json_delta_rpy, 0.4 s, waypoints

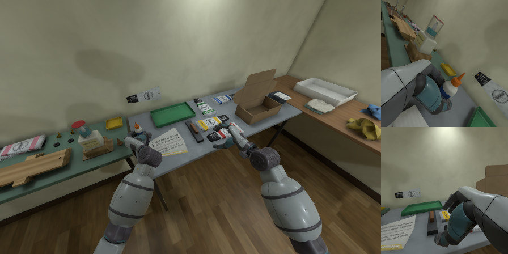R 664 -203 105, 46 61 -64, 88 -20 44, 74, tips 21 10 154, 30 105 155, 6 105 155. L 787 240 61, 93 -6 -36, -6 -100 1, 36, tips 22 -29 153, 29 -84 155, 7 -86 155. Camera 222 -9 623, 72 -8 -69, -11 -99 0

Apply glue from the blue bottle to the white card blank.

{"right": {"position": {"x": -0.4, "y": -0.4, "z": 0.0}, "thumb": {"thumb_x": 0.0, "thumb_y": -0.5, "thumb_z": 0.1}, "index": {"index_x": -0.1, "index_y": 0.6, "index_z": 0.0}, "middle": {"middle_x": 0.1, "middle_y": 0.0, "middle_z": 0.0}}, "left": {"position": {"x": 0.0, "y": -0.9, "z": -8.4}, "rotation": {"roll": 0.1, "pitch": 0.1, "yaw": 0.0}, "grip": 0.17, "thumb": {"thumb_x": 0.7, "thumb_y": -11.7, "thumb_z": -2.1}, "index": {"index_x": 0.6, "index_y": 6.7, "index_z": -1.4}, "middle": {"middle_x": 0.2, "middle_y": 4.4, "middle_z": -1.2}}}
